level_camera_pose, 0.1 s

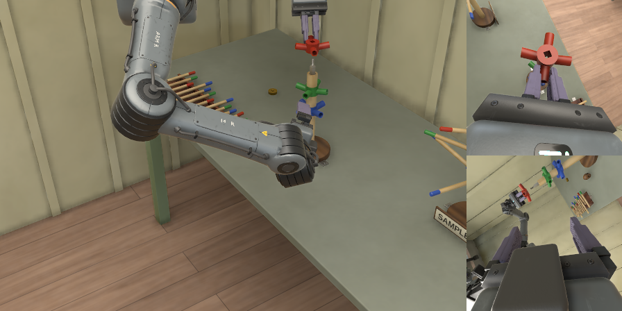R 117 825 1223, 9 18 98, -33 93 -14, 94. L 191 799 1621, 2 72 -70, -100 1 -2, 17. Base. Camera 1156, -2 59 80, 100 3 0
R529706556509518598467593486094 L548700655502572430400501498017 B500500500

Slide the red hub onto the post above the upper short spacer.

L548702653502572430400501497000
